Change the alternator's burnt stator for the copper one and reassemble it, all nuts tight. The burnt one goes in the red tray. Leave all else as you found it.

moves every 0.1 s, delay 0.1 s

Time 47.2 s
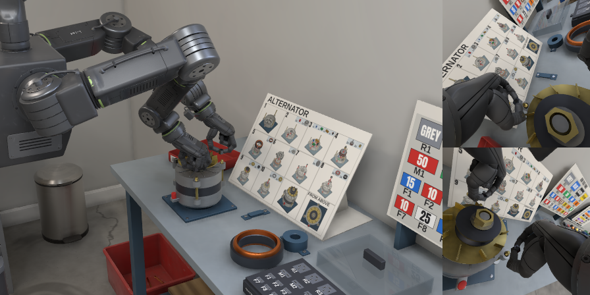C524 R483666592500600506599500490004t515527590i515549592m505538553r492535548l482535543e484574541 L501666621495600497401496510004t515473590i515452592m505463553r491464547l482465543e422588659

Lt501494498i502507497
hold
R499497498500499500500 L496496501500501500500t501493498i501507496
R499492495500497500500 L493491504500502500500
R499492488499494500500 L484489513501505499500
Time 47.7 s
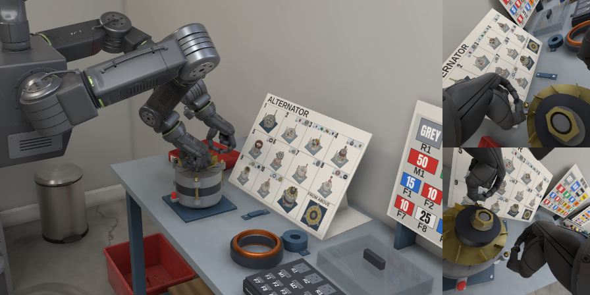C524 R483666592500600505600501490004t515527590i515549592m505538553r492535548l482535543e484573541 L500666621495600497401496510003t515473590i516452592m505463553r491464547l482465543e421587660

R500498479498489499500 L471492524501510499500
R499511473497485499500 L459497534501514498500e461492532
R499527471497482499500 L452502540500516498500e453502536
R499541476497482500500e512529486 L449511540500517498500e449511535
R499552484497484500500e513545489 L449523537500518499500e452520531
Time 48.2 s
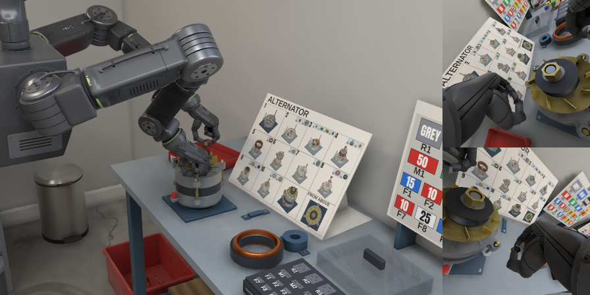C524 R484670583500600503600500509004t515527590i515549592m505538553r492535548l482535543e486572534 L487664633498600499403498526003t515473591i516452592m505463553r491464547l482465543e409584670

R499557491498488500500e513559488 L453536529501518499500e459529523
R499558495499491500500e509562491 L458548520501516499500e467537516
R500554496e505560490 L465555512501514499500e478537509
R500548497e501553492 L471558507500511499500e489536503
R499539498e499545491 L479557504500508499500
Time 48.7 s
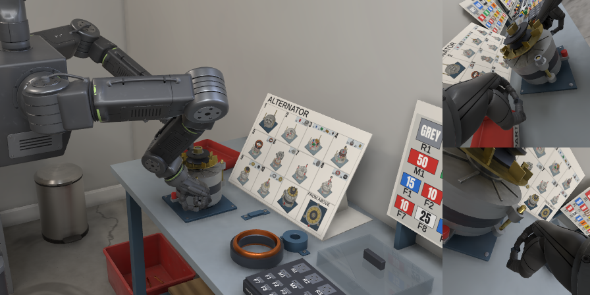C524 R484692580500600500597500524004t515527590i515549592m505538553r492535548l482535543e490594530 L470681644499600500412500547003t515473591i516452592m505463553r491464547l482465543e392596679

R499528499e498534492 L488554502
R499518499e498522495 L494546500501502500500
Re499511496 L498534499
L499521499
Rt500505499i502492496r500501499 L499510499
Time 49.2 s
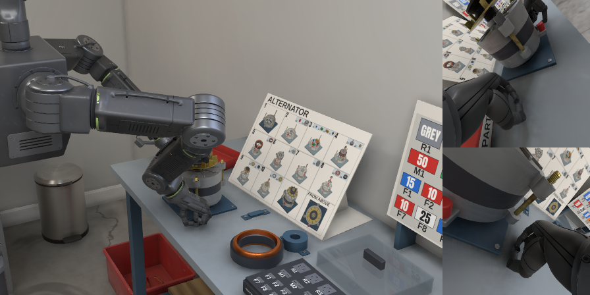C524 R484702580500600500597500524004t515527590i515549592m505538553r492535548l482535543e490607527 L466701645500600500415500552003t515473591i516452592m505463553r491464547l482465543e394608678

Rt500503499i501496498r500501500 Lt500496499i500504498
Rt500500499i499500500r500499500 Lt500499500i500501500
Rt500499500i499502500r500499500 Lt500501500i500499500
Rt500498500 Lt500502500i500498500
Rt500498500i500502500 Lt500503500i500498500
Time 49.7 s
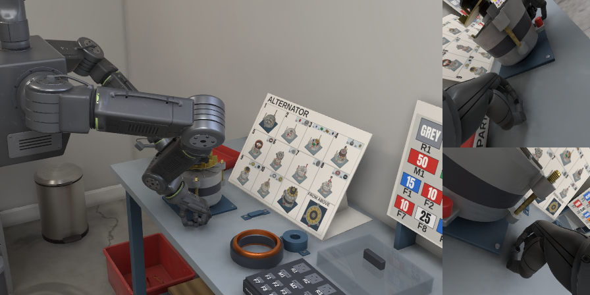C524 R483702580500600500597500523006t515526590i515550592m505538553r492534547l482535543e490607527 L466702645500600500415500552005t515474591i515451592m505463553r491464547l482465543e394610677

Rt500497500i500503500 Lt500503500i500497500
Rt499494501i499508500m500499504r500500502l500500501 Lt499507501i499491500m500501503r500501503l500501503
Rt500496501m500498506r500499505l501498503 Lt499504500i499492499m500501506
Rm500498506r500499504l500498504 Lm500501506r500501506l500502505
Rm500500505l500499502 Lt500499499m500500505r500500504l500501503
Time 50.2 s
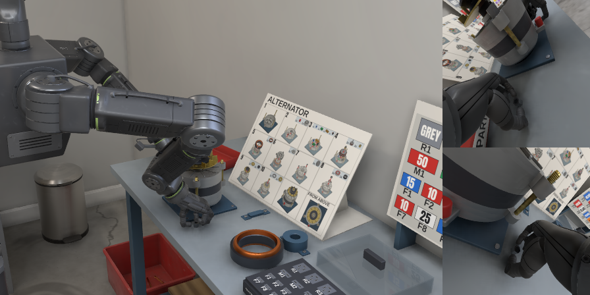C524 R484702580500600500597500523014t514520591i514558592m505536557r492534551l482533545e490607527 L466702645500600500415500552015t514481591i514442592m505464558r492465549l482466545e394610677

Rm500501504r500500502l500500501 Lm500500503r500500502l500500502
Rt499500500l501500501 Lr500500502l501500501
Rr500500502 Lm500500501l501500501
Rr500500502l500500501 Ll500500501
Rl500500501 Lr500500501l500500501
Rl500500501 Ll500500501
Rr500500501l500500501 Lr500500501
Rl500500502 Lr500501501
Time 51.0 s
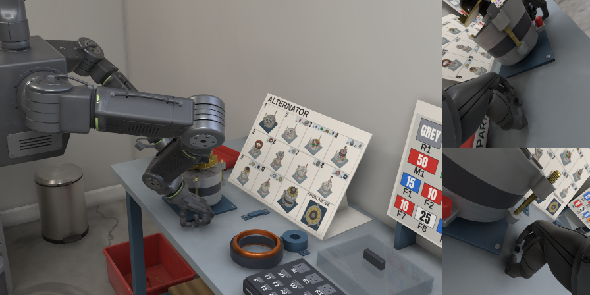C524 R484702580500600500597500523015t514520591i514559592m505537562r492533555l482533549e490607527 L466702645500600500415500552015t514480590i514441591m505464562r492466555l482467550e394610677

hold
L500499498
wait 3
R500491499 L499490499e495501502
R499481499 L499479499e490496505
R499467499 L499463499
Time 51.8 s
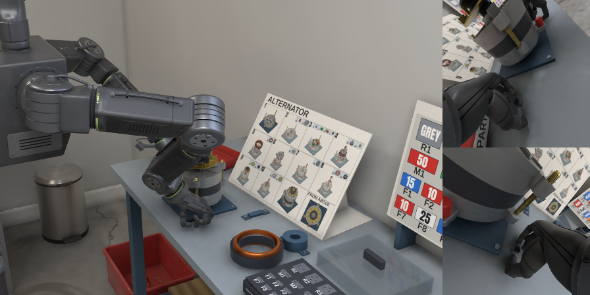C524 R484702580500600500597500523015t514520591i514559592m505537562r492533555l482533550e490607527 L466702645500600500415500552015t514480590i514441591m505464562r492467555l482467550e394610677

R498457499 L499452498
R499449500e504463490 L499444498
R500446499e502460489 L499441498e491482505
R500444499500499500500e500458487 L499440498500499500500e484472506
R501444496499497500500e499458481 L498443498499497500500t500499500i500502500e486473506
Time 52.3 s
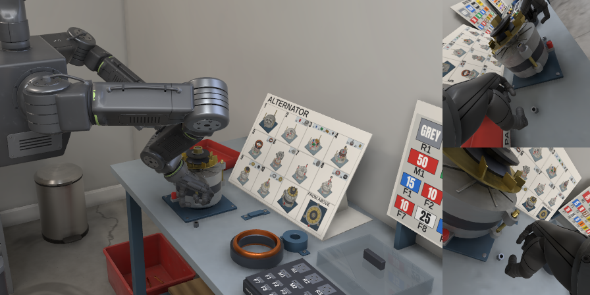C524 R483685580500600501597500524015t514520591i514559592m505537562r492533555l482533550e492595523 L466683645500600501415500552015t514480590i514441591m505464562r492467555l482467550e388601681

R504445490499491500500e496457470 L498453495499491500500t500497499i500503499
R507447484499485500500e493458456 L498467491499485500500t500499500i500501500
R510452479500481500500e490465443 L498481488499479500500t500498500i500502500
R511456477500479500500e487480433 L499490487499477500500t500501501i500500501
R511459476500478500500e484494427 L499495486499475500500
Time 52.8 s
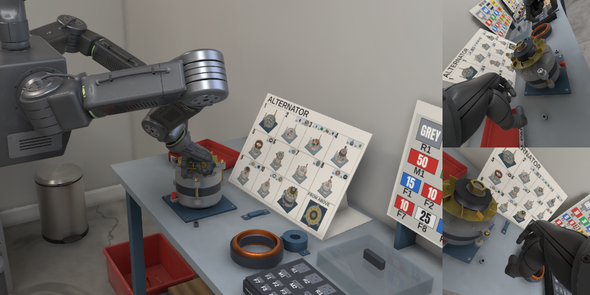C524 R486662576500600500593500537015t514520591i514559592m505537562r492533555l482533550e490578509 L466665643500600500408500539012t515478590i514443591m505464562r492467555l482467550e383593682

R511463478500479500500e482505431 L499497487499475499500t500501500i500499500
R509469482500483500500e483507444 L500496487499475499500
R507477487500487500500e486508462 L499497488499475499500
R503487492e491504479 L499497488499475499500
L498497488499475499500
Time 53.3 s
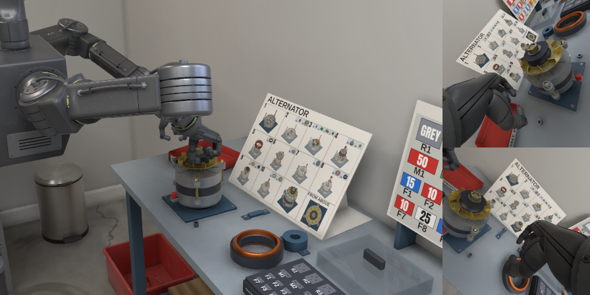C524 R490648568500600500580500560015t514520591i514559592m505537562r492533555l482533550e483577483 L466664637501600499400501505013t514479590i514443591m505464562r492467555l482467550e384596682

R500498499 L499497488499475499500
L498497488499476500500
L498497488499476500500
L498497487499476500500e525504490
L498497487499475500500e529497488
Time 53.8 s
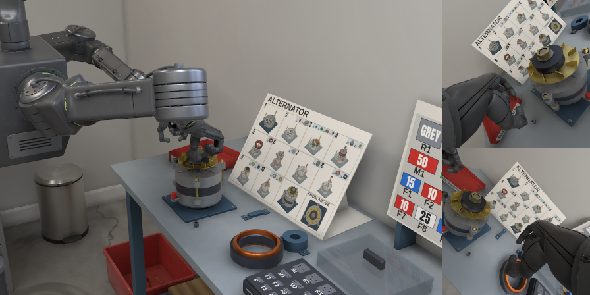C524 R491647567500600500578500563015t514520591i514559592m505537562r492533555l482533550e482578481 L466663633502600498405501470013t514479590i514443591m505464562r492467555l482467550e391600680

L499497487499475500500e533488486
L499497488499476500500e536477484
L498498488499476500500e540466477
L498497488500476500500e542454472
L498497488500475500500e542451466
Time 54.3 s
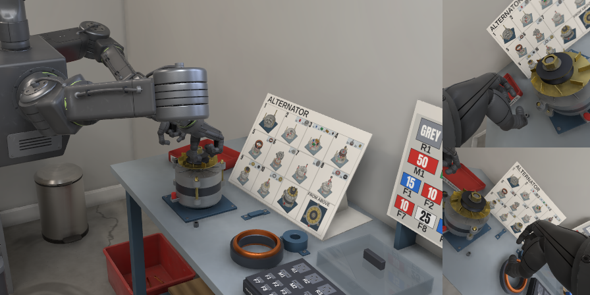C524 R491647567500600500578500563015t514520591i514559592m505537562r492533555l482533550e482578481 L465662627503600496421500439013t514479590i514443591m505464562r492467555l482467550e404595674

L499499489500476500500e539457463
L501502489500477500500e534467464
L503508490500483500500e529479467
L506514491500490500500e524489472
L505512495e515496482
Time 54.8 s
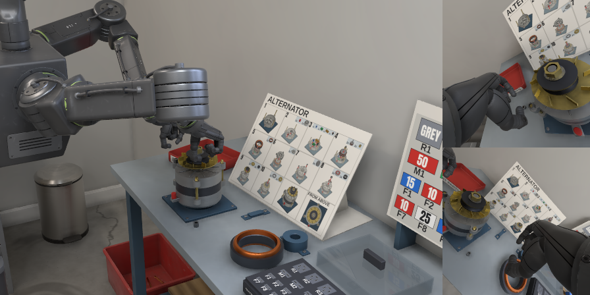C524 R491647567500600500578500563015t514520591i514559592m505537562r492533555l482533550e482578481 L466663623504600497445500417013t514479590i514443591m505464562r492467555l482467550e419579660

L502507497e508498490
hold
L498500500
hold
hold
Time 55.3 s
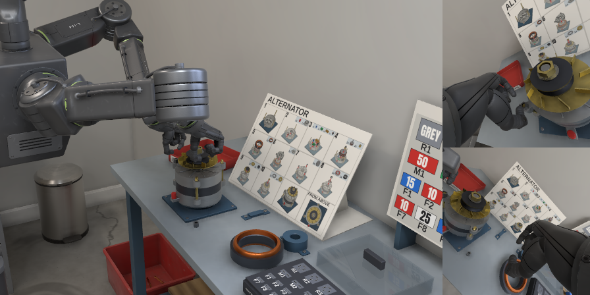C524 R491647567500600500578500563015t514520591i514559592m505537562r492533555l482533550e482578481 L467666621504600498448500415013t514479590i514443591m505464562r492467555l482467550e423577655

hold
hold
R498500501 L498500502
hold
hold
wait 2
